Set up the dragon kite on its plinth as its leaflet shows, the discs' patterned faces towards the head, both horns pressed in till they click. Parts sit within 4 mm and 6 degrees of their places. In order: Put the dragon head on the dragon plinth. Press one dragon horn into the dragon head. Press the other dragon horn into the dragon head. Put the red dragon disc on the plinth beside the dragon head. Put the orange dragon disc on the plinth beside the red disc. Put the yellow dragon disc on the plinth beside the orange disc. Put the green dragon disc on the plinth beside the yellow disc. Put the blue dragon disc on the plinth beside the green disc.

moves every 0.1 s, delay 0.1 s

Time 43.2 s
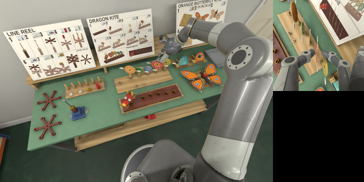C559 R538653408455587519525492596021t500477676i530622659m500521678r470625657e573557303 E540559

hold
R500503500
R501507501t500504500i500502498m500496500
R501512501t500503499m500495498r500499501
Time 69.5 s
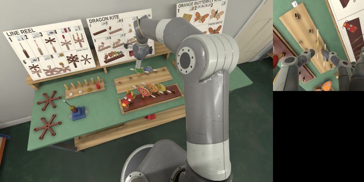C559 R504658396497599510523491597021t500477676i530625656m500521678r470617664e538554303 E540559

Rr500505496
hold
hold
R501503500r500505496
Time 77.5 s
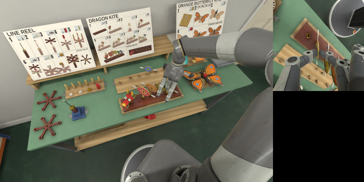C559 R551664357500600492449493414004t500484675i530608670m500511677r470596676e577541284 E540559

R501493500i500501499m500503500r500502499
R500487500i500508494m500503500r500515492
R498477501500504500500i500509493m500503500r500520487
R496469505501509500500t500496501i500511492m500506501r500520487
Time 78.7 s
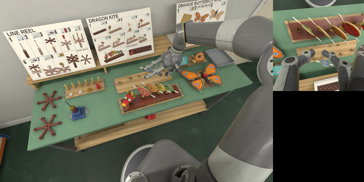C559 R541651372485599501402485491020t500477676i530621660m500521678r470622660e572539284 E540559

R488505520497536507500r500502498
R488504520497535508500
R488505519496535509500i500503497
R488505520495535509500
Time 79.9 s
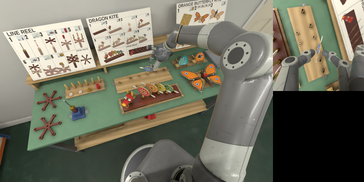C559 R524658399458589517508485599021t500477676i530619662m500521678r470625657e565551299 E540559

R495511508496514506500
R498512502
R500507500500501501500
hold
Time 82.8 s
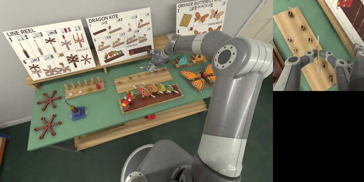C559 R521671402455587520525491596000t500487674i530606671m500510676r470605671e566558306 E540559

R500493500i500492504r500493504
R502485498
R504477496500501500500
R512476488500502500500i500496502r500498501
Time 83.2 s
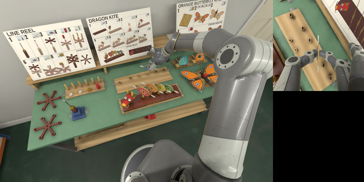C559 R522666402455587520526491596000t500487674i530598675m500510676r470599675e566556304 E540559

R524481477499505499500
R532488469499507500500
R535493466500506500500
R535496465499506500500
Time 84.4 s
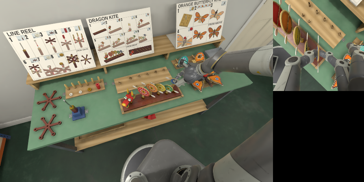C559 R564658362463587533552491585000t500487674i530594677m500510676r470598675e576531267 E540559

R508509492
R503508498
R500504500499500500500
hold
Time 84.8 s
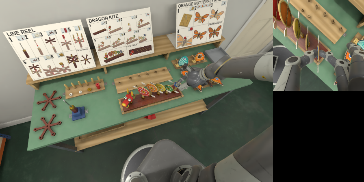C559 R567660360463587533553491584000t500487674i530594677m500510676r470598675e577532267 E540559

hold
hold
R500501500
R500503500
R500504500
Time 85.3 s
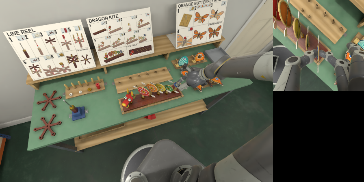C559 R567661360463587532554491584000t500487674i530594677m500510676r470598675e578532267 E540559

R500504500
R500504499
R500505499
R500505500
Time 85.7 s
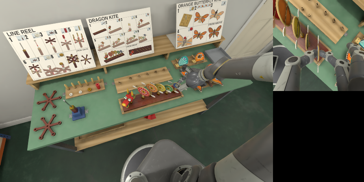C559 R566663360463587532553492584000t500487674i530594677m500510676r470598675e579533269 E540559

R500505500
R500505500
R500505500
R500505500
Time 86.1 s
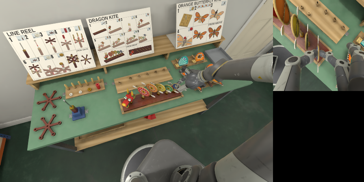C559 R566665360463587532553492584000t500487674i530594677m500510676r470598675e580534270 E540559

R500505500
R500505500
R500504500
R500503500
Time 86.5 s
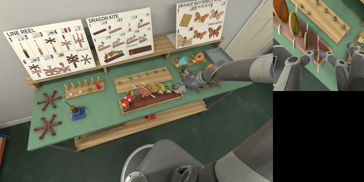C559 R566667360463587532553492584000t500487674i530594677m500510676r470598675e581535271 E540559

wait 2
Rt500506498m500491497
R500500500t500501500m500499500
R500499500t500498500m500501500
R500499500500500501500t500497500m500502500
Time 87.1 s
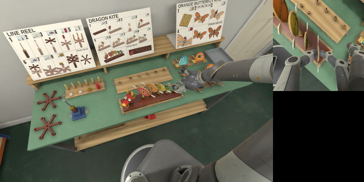C559 R566668360463587532554492584002t500486675i530594677m500511677r470598675e581535271 E540559

hold
R500498500
R500493500
R500487499t500496500i500513493m500505500r500511494
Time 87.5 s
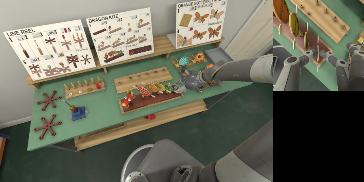C559 R566667360462587532554492584005t500484675i530594677m500512677r470598675e581535271 E540559

R501477498t500492501i500519490m500510501r500516490
R501466496t500492501i500523486m500510501r500520487
R503458490t500493501i500515489r500517488
R505454484i500511491r500512491
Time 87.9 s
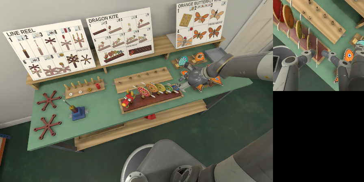C559 R567652357463587533554491584022t500477676i530616664m500522678r470617663e574528261 E540559

R505458483i500509492m500502500r500507494
R505465485
R504476489i500505496
R502486493i500505496r500501499
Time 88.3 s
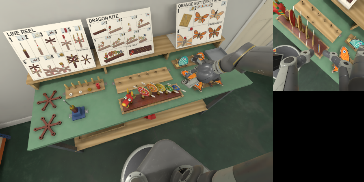C559 R569636351463587533554491584026t500475676i530622660m500523678r470624658e565524250 E540559

R501494497
Ri500501498
Ri500501499
Ri500502498
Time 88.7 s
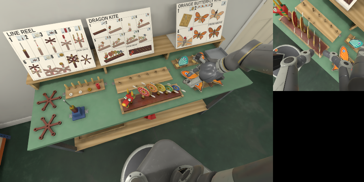C559 R570635350463587532554492584026t500474676i530622660m500524678r470624657e564523249 E540559

Ri500505496
Ri500504496
Ri500502498
hold
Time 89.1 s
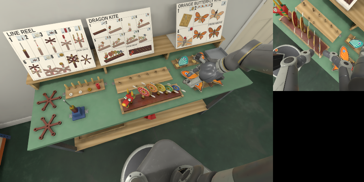C559 R569635350462587532554492584026t500474676i530625657m500524678r470624657e564523249 E540559

hold
hold
hold
hold
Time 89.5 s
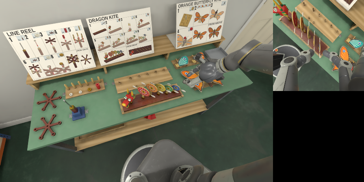C559 R569635350462587532554492584026t500474676i530625657m500524678r470624657e564523249 E540559

hold
hold
hold
hold
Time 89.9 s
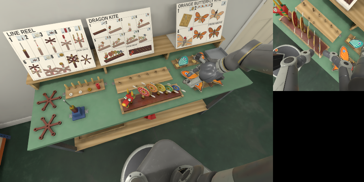C559 R569635350462587532554492584026t500474676i530625657m500524678r470624657e564523249 E540559

done
